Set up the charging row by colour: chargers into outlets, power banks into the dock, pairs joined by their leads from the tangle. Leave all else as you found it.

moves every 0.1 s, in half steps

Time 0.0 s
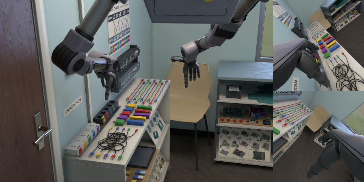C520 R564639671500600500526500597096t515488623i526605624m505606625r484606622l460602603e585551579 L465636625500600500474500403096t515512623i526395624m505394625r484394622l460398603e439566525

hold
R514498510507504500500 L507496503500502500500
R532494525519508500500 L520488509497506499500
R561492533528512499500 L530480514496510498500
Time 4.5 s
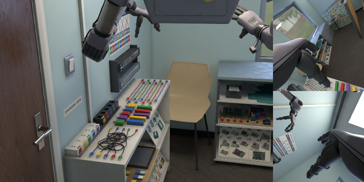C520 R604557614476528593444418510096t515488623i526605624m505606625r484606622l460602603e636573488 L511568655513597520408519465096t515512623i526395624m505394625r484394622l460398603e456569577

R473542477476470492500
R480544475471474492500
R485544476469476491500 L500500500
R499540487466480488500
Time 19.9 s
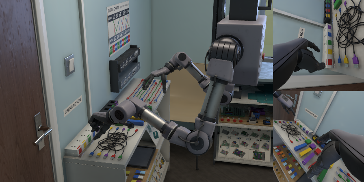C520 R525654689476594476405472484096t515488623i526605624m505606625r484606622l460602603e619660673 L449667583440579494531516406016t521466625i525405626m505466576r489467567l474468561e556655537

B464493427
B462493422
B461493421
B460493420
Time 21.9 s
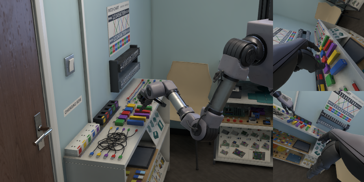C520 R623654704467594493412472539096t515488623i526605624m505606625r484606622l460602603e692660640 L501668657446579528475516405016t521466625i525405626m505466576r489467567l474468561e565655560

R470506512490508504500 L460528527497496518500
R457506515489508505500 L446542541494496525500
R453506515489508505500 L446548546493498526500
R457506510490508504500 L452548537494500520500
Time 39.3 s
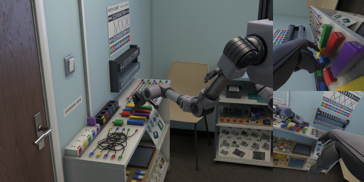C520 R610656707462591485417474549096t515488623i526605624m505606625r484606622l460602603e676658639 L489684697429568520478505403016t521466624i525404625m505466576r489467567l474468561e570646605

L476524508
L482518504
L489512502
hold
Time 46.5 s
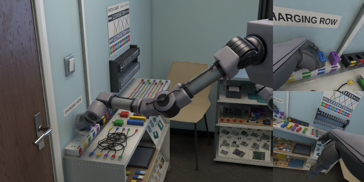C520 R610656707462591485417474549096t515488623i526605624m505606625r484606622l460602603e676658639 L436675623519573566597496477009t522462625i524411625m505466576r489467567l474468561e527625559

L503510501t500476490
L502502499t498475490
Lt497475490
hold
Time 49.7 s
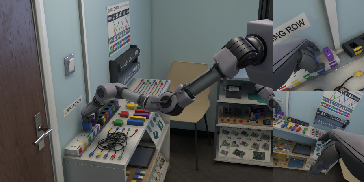C520 R610656707462591485417474549096t515488623i526605624m505606625r484606622l460602603e676658639 L439675630506598520596500474016t521466625i525404625m505466576r489467567l474468561e532631574

L502516496
L501518502
L503522501
L506524499
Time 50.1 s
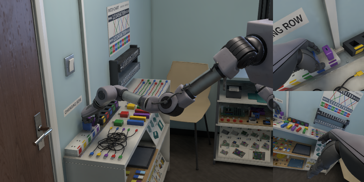C520 R610656707462591485417474549096t515488623i526605624m505606625r484606622l460602603e676658639 L439677630504598521597501474016t521466625i525404625m505466574r489467567l474468561e533631575

L512532497m500499502
L517536497m500499504
L517540497m500498506
L517538497499500494500m500497507
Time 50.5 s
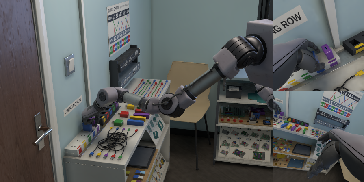C520 R609656707462591485417473549096t515488623i526605624m505606625r484606622l460602603e676658639 L439679630503598520596503474016t521466625i525404625m505466575r489467567l474468561e534633574

L514530496m500497507
L512522497m500496508
L510514496m500496508
L505506497m500496508
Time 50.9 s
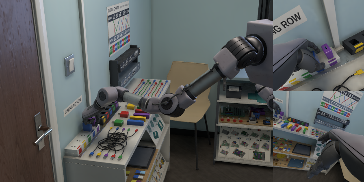C520 R610656707462591485417474549096t515488623i526605624m505606625r484606622l460602603e676658639 L440679630504598520597501474016t521466625i525404625m505465577r489467567l474468561e534632574

L501500497m500497507
L499500498m500499505
Lm500501501
Lm500503496
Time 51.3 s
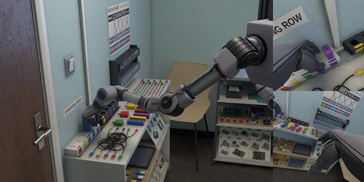C520 R610656707462591485417474549096t515488623i526605624m505606625r484606622l460602603e676658639 L439678630505598520597500474016t521466625i525404625m505465580r489467567l474468561e533632575

Lm500504492
L504498500m500503490
L511474495m500500496
L525452491501500502500m500498502
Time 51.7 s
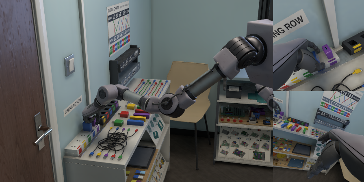C520 R610656707462591485417474549096t515488623i526605624m505606625r484606622l460602603e676658639 L441675629505598520597500474015t521466625i525404625m505467571r489467567l474468561e533632573

L546450490499506506500m500498505
L563460496494516509500
L561472507491524513500
L550482516491530515500
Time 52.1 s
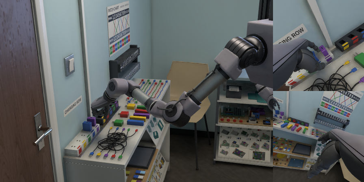C520 R610656707462591485417474549096t515488623i526605624m505606625r484606622l460602603e676658639 L453667629499599515592506462016t521466625i525404625m505466576r489467567l474468561e536636560

L538490519490532518500
L533494519490532518500
L531494519490530518500
L529494520491530520500
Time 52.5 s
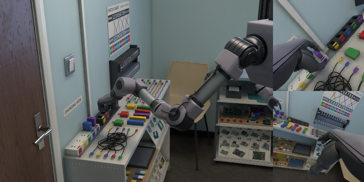C520 R610656707462591485417474549096t515488623i526605624m505606625r484606622l460602603e676658639 L459665633488599509580515442016t521466625i525404625m505466576r489467567l474468561e540639557

L528496518489530521500
L528498518489530521500
L528500518489530521500
L527502516488530519500
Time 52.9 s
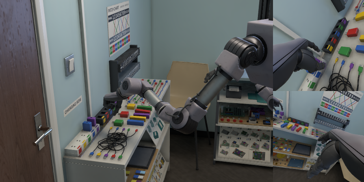C520 R610656707462591485417474549096t515488623i526605624m505606625r484606622l460602603e676658639 L465665636475597505562520424016t521466625i525404625m505466576r489467567l474468561e543642556

L527504516488530519500
L527506516491530520500
L527510516491530520500
L527512516489530521500
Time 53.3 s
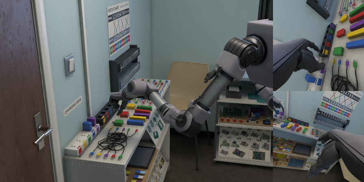C520 R610656707462591485417474549096t515488623i526605624m505606625r484606622l460602603e676658639 L470666640461592505541522411016t521466625i525404625m505466576r489467567l474468561e547645556

L527514516488528519500
L527516516488530519500
L527518516491530520500
L527520516491530520500
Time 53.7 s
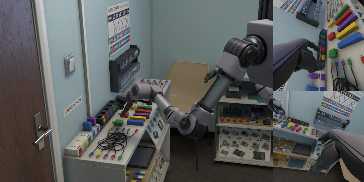C520 R610656707462591485417474549096t515488623i526605624m505606625r484606622l460602603e676658639 L475669644449586507518519403016t521466625i525404625m505466576r489467567l474468561e552648556

L527522516489530521500
L525522517491530522500
L522522517492530521500
L522526517492528521500
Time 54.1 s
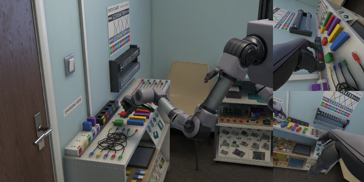C520 R610656707462591485417474549096t515488623i526605624m505606625r484606622l460602603e676658639 L480674647439578514494513401016t521466625i525404625m505466576r489467567l474468561e557651556

L521526518493528523500
L516528518493526523500
L499532517495520518500
L484532515497512511500
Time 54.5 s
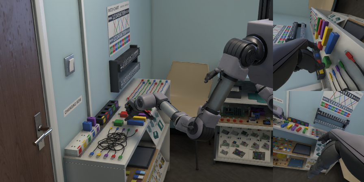C520 R610656707462591485417474549096t515488623i526605624m505606625r484606622l460602603e676658639 L481680651431569521476506403016t521466625i525404625m505466576r489467567l474468561e560653558

L486520511
hold
hold
L499500498
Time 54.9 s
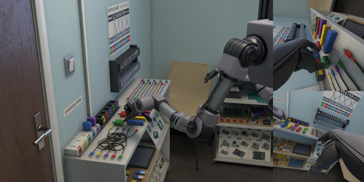C520 R610656707462591485417474549096t515488623i526605624m505606625r484606622l460602603e676658639 L480681652430568522475506403016t521466625i525404625m505466576r489467567l474468561e560653560

L496502500
L486512504
L476522508500502500500
L470528509
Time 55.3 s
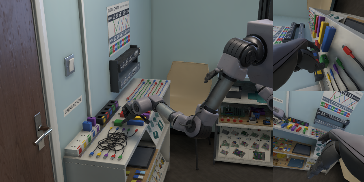C520 R610656707462591485417474549096t515488623i526605624m505606625r484606622l460602603e676658639 L476685653430568523474506404016t521466625i525404625m505466576r489467567l474468561e559652562

L472526508
L478520507
L486514504
L492508503
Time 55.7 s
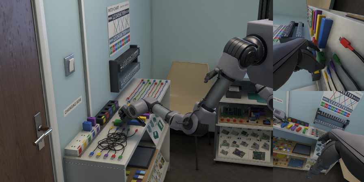C520 R610656707462591485417474549096t515488623i526605624m505606625r484606622l460602603e676658639 L472688655430568523474506404016t521466625i525404625m505466576r489467567l474468561e556651565

hold
L500500500
hold
Lt501490498i499508500
Lt501486496i498517500
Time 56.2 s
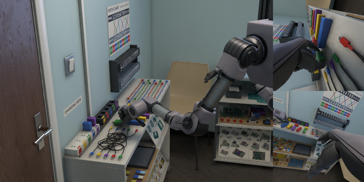C520 R610656707462591485417474549096t515488623i526605624m505606625r484606622l460602603e676658639 L472689655430568523474506404010t521462624i525408625m505466576r489467567l474468561e556651566

Lt501488497i498516500
Lt502483494i498524499
Lt502478491i498525498
Lt502478491i498525497
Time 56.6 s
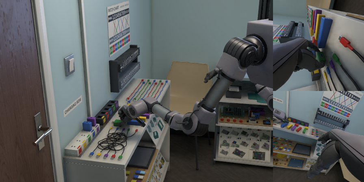C520 R610656707462591485417474549096t515488623i526605624m505606625r484606622l460602603e676658639 L472689655430568523474506404009t520462625i524411626m505466576r489467567l474468561e556651566

hold
hold
Lt503477491i498524498
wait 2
L498478497499498498500
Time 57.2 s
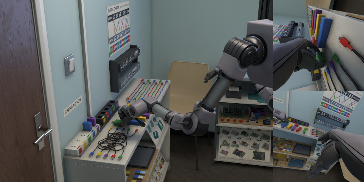C520 R610656707462591485417474549096t515488623i526605624m505606625r484606622l460602603e676658639 L472689655430568523474506404009t520462625i524412625m505466576r489467567l474468561e556651566

L494458490502496496500
L484450470505488490500
L476454451510480482500
L474456443512476478500
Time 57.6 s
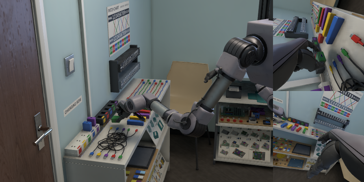C520 R610656707462591485417474549096t515488623i526605624m505606625r484606622l460602603e676658639 L469679649434573519483511402009t520462625i524412625m505466576r489467567l474468561e552648559

L477458444514474477500
L479456447515474474500
L482458450516476473500
L487456456516476473500
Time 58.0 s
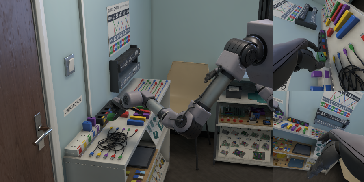C520 R610656707462591485417474549096t515488623i526605624m505606625r484606622l460602603e676658639 L465671637445582517504523403009t520462625i524412625m505466576r489467567l474468561e545641546

L490456461516476473500
L494458468518476472500
L496462472518478472500
L497468476515478472500
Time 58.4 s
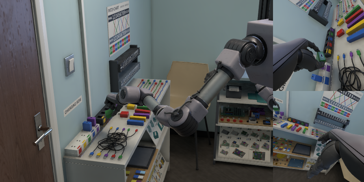C520 R610656707462591485417474549096t515488623i526605624m505606625r484606622l460602603e676658639 L464662630459589519526531409009t520462625i524412625m505466576r489467567l474468561e539632534

L494472480515478472500
L492476484514478470500
L489482483514478470500
L487486482514478470500
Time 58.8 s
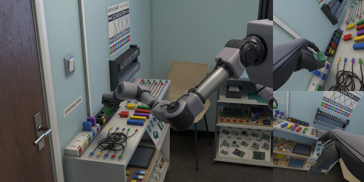C520 R610656707462591485417474549096t515488623i526605624m505606625r484606622l460602603e676658639 L464657626475594523547533418009t520462625i524412625m505466576r489467567l474468561e534623529

L482492483512478471500
L477496482511478472500
L473498479512476471500
L469502477513476473500
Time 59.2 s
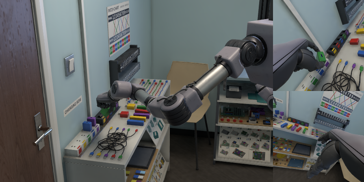C520 R610656707462591485417474549096t515488623i526605624m505606625r484606622l460602603e676658639 L460656623491595530566528430009t520462625i524412625m505466576r489467567l474468561e531617527

L465506475512476474500
L463510476512476474500
L461514475513474473500
L461518475513474473500
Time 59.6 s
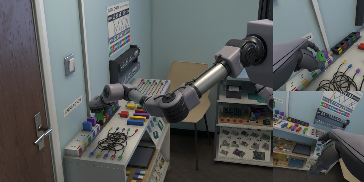C520 R610656707462591485417474549096t515488623i526605624m505606625r484606622l460602603e676658639 L453658618504592538582519446009t520462625i524412625m505466576r489467567l474468561e529615528

L461518472515476474500
L461518472516476476500
L461516475517476475500
L462518477517476475500
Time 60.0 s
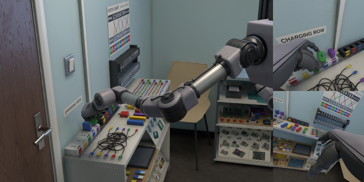C520 R610656707462591485417474549096t515488623i526605624m505606625r484606622l460602603e676658639 L445662612514585551593507463009t520462625i524412625m505466576r489467567l474468561e528616532

L460518478518478477500
L458520479517478478500
L459524483514480482500
L464528499510490489500
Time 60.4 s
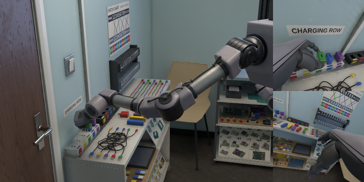C520 R610656707462591485417474549096t515488623i526605624m505606625r484606622l460602603e676658639 L436666609518575563598495478009t520462625i524412625m505466576r489467567l474468561e527618540

L472530513506498494500
L485520514
hold
hold
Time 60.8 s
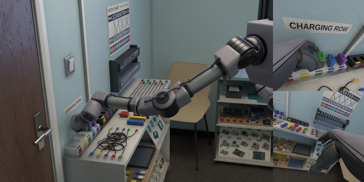C520 R610656707462591485417474549096t515488623i526605624m505606625r484606622l460602603e676658639 L433670611520573566597493479009t520462625i524412625m505466576r489467567l474468561e525620550

L499500498
hold
hold
L500504500499500498500
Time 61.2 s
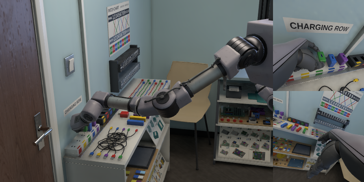C520 R610656707462591485417474549096t515488623i526605624m505606625r484606622l460602603e676658639 L433670611519573565598493479009t520462625i524412625m505466576r489467567l474468561e525620550

L499508498497500499500
L498508501
L500508500
L500508500
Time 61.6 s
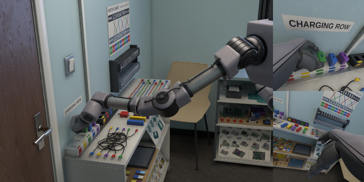C520 R610656707462591485417474549096t515488623i526605624m505606625r484606622l460602603e676658639 L433672611519574565598493479009t520462625i524412625m505466576r489467567l474468561e525620551

L499506498
L498504501
L498506501
L500508500
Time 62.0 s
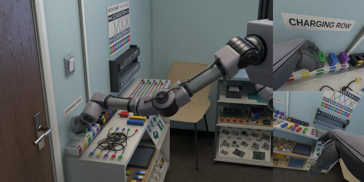C520 R610656707462591485417474549096t515488623i526605624m505606625r484606622l460602603e676658639 L432673610519574565598493479009t520462625i524411625m505466576r489467567l474468561e525620552

L500506500
L500504500
hold
hold
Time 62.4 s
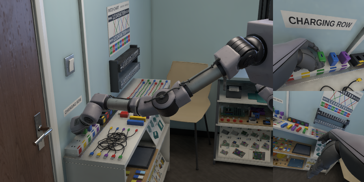C520 R610656707462591485417474549096t515488623i526605624m505606625r484606622l460602603e676658639 L432673610519574565598493479009t520462625i524411625m505466576r489467567l474468561e525620553

L501508502
L503512501
L503516501
L504518500t503477491
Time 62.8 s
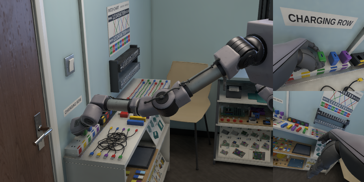C520 R610656707462591485417474549096t515488623i526605624m505606625r484606622l460602603e676658639 L432675610518574565598494479009t521462625i524412625m505466576r489467567l474468561e525621553

L503510501
L503502501t502477491
L501502502t501477491
Lt500477491
